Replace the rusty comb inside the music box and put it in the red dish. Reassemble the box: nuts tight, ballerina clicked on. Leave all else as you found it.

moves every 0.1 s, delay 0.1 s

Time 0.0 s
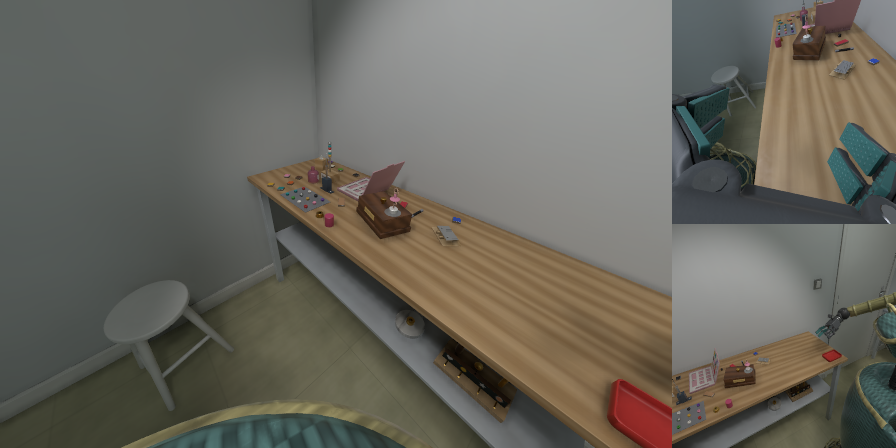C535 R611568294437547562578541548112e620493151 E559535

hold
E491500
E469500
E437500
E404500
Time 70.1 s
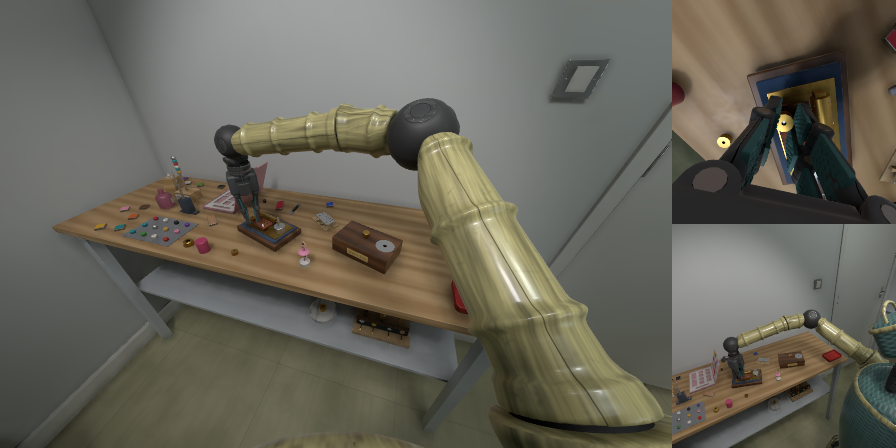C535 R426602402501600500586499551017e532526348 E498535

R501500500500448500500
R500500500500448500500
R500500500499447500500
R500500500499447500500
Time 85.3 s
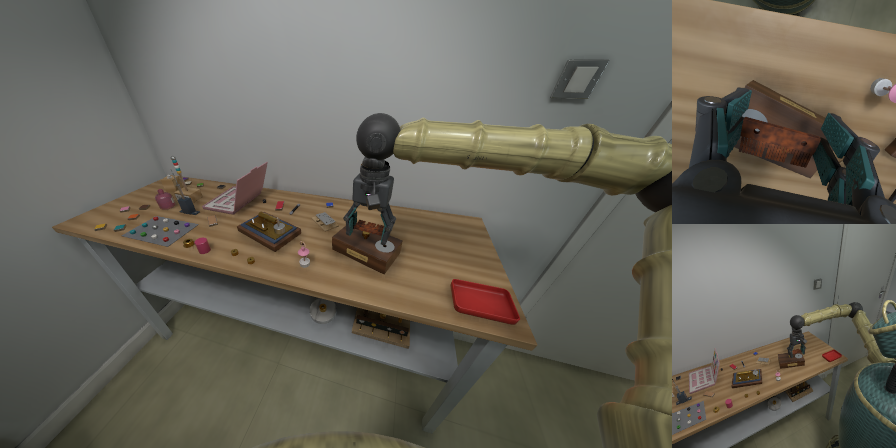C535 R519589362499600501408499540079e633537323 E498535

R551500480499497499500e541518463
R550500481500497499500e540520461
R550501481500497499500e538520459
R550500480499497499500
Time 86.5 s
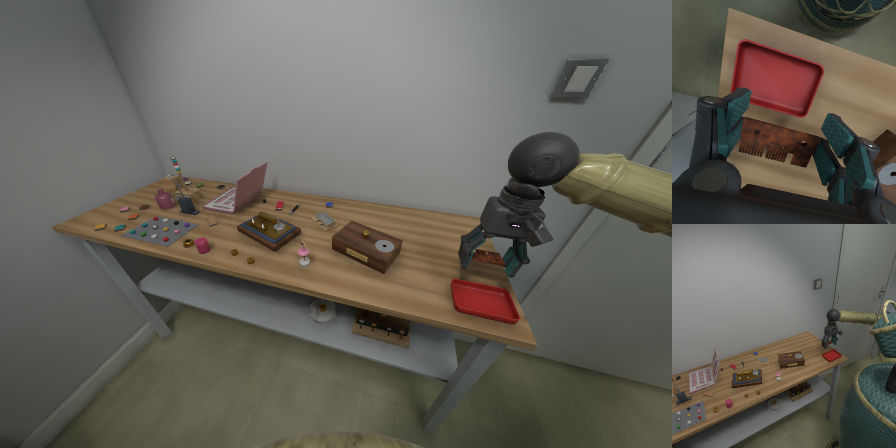C535 R580593339499600501404499527079e674564269 E498535

hold
hold
hold
R500507493
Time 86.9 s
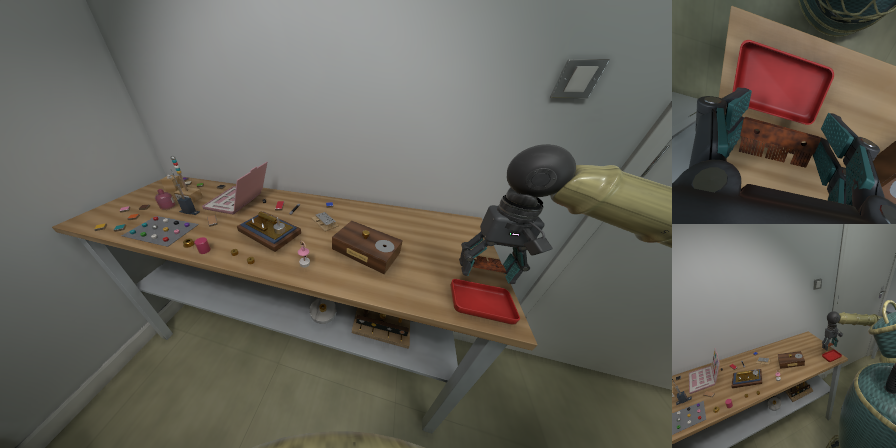C535 R582596339500600500404500526079e675565268 E498535

R500515486
R501524481
R501530480
R501528486
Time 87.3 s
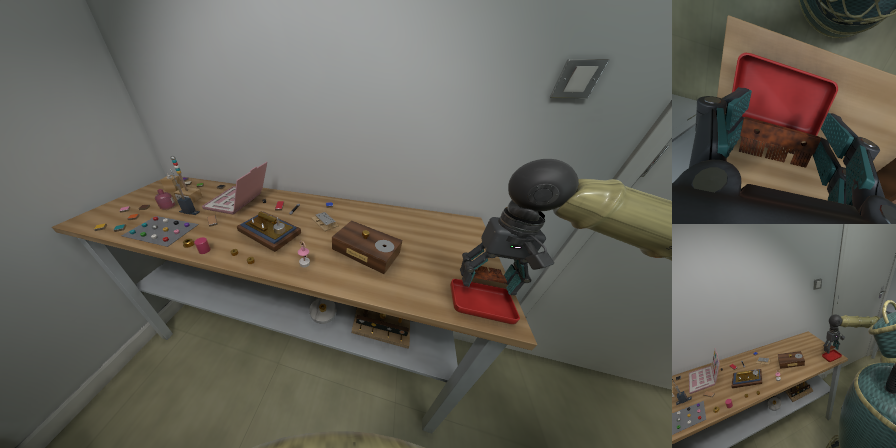C535 R582603334500600500404500526079e677568263 E498535

R500522495
R499518500
R499514500
R500508499
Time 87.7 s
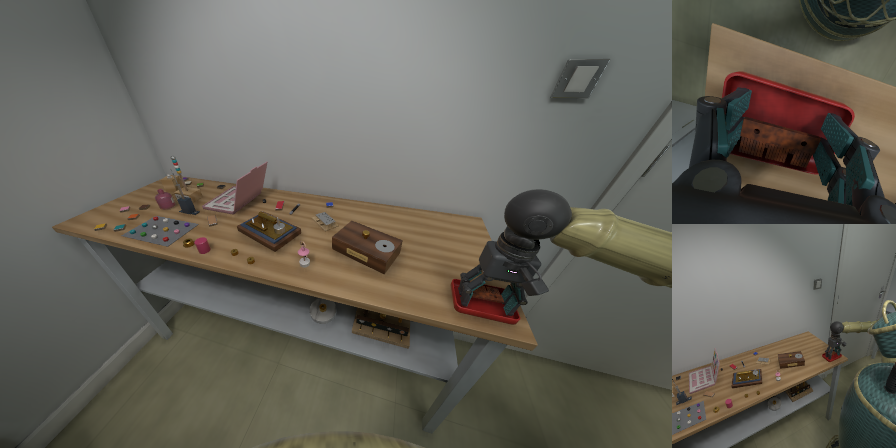C535 R582614330500600500404500526079e678572259 E498535

hold
hold
R499501500500500500510
R500501500500500500508
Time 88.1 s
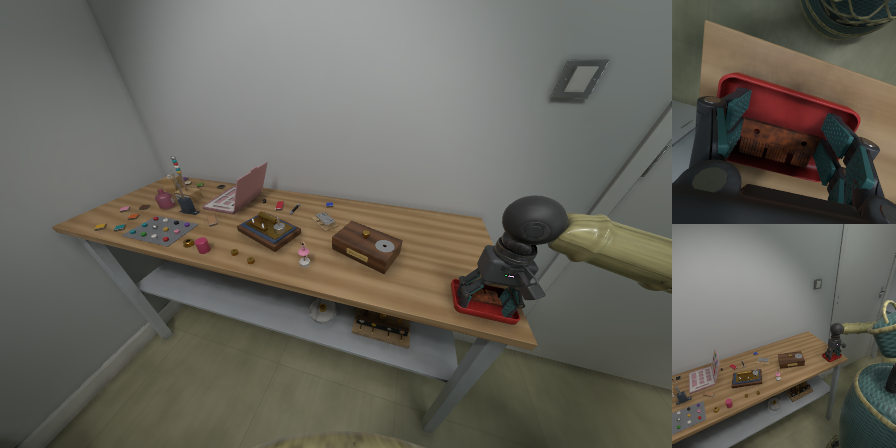C535 R582615330500600500404500526079e678573259 E498535

hold
hold
R499499500
hold
hold
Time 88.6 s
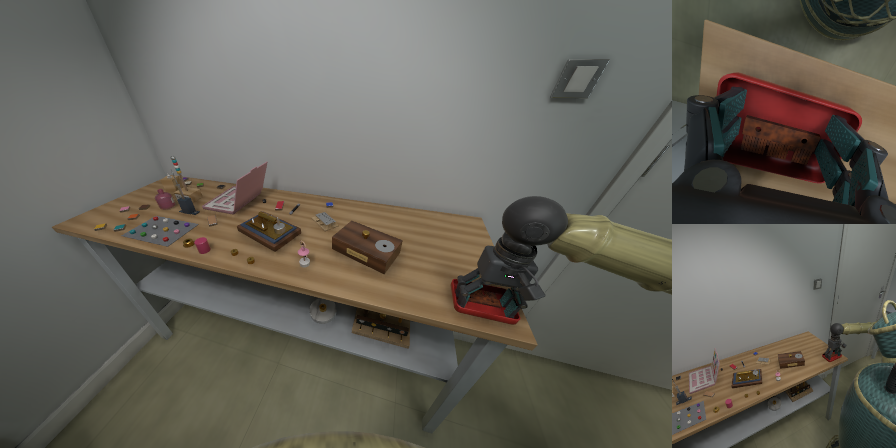C535 R582616330500600500404500526087e678573259 E498535

hold
R499488500
R499474500
R499463500500502500500
R496458502500505500503
